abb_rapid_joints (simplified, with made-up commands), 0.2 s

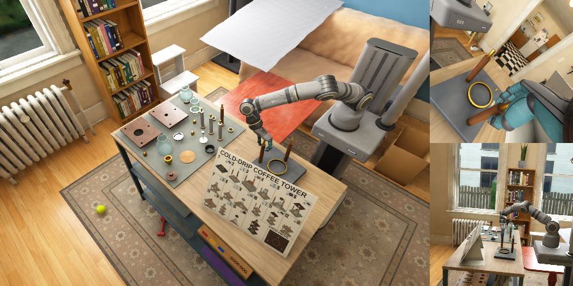R joints 16 56 -35 69 -127 -95 33, 455 -200 153, 0 0 -100, -1 100 0, 26, tips 12 20 105, 17 58 106, 4 59 105. Torso joints 587. Base. Camera 1162 181 1063, -47 -46 -75, -70 72 -1
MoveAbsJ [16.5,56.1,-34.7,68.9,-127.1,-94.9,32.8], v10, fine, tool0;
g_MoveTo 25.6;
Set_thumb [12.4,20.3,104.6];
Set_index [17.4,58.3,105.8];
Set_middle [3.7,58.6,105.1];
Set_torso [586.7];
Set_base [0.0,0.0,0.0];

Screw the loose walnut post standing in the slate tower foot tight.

g_MoveTo 16.1;
Set_thumb [12.5,25.3,104.6];
Set_index [17.4,51.3,105.8];
Set_middle [3.7,53.6,105.1];
